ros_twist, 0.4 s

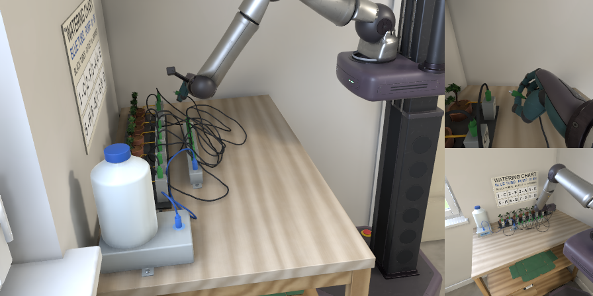R 660 -175 952, 46 -52 -72, -33 -85 41, 2, tips 18 34 106, 19 57 108, 6 45 62, -10 43 55, -22 42 50. Base. Camera 682 1354 1493, -9 -89 -44, -99 13 -5

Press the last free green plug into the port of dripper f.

twist: {linear: {x: 0.014, y: 0.050, z: 0.037}, angular: {x: -0.46, y: 0.35, z: 1.02}}
gripper: {position: 0.000}
thumb: {thumb_x: 0.000, thumb_y: 0.000, thumb_z: 0.000}
index: {index_x: 0.000, index_y: 0.000, index_z: 0.000}
middle: {middle_x: 0.000, middle_y: 0.000, middle_z: 0.000}
ring: {ring_x: 0.000, ring_y: 0.000, ring_z: 0.000}
little: {little_x: 0.000, little_y: 0.000, little_z: 0.000}
cmd_vel: {linear: {x: 0.000, y: 0.000}, angular: {z: 0.000}}
